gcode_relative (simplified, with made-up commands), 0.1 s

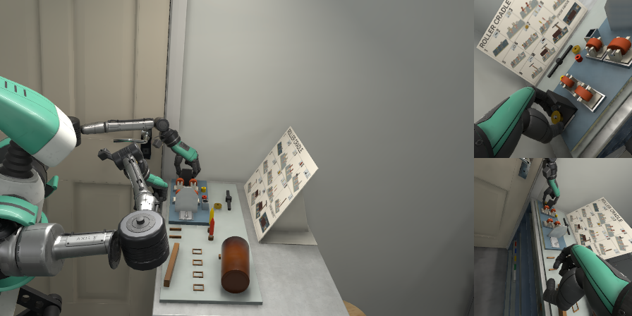R 405 122 983, 0 -1 -100, 71 71 0, 11, tips 18 28 106, 17 66 108, 6 43 74, -9 40 66, -21 39 59. L 594 525 908, 7 14 -99, -91 41 0, 22, tips 20 -28 124, 24 -66 125, 5 -62 125, -10 -43 56, -22 -41 51. Base. Camera 260 -1162 1648, 28 89 -35, 96 -26 10

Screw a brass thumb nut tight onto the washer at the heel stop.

T2 G91 G1 X0.0 Y0.0 Z0.0 A0.0 B0.0 C0.0 S24.4
T2 M100 (thumb) 0.3 1.0 0.2
T2 M100 (index) 0.0 -1.4 0.1
T2 M100 (middle) 0.0 -1.8 0.2
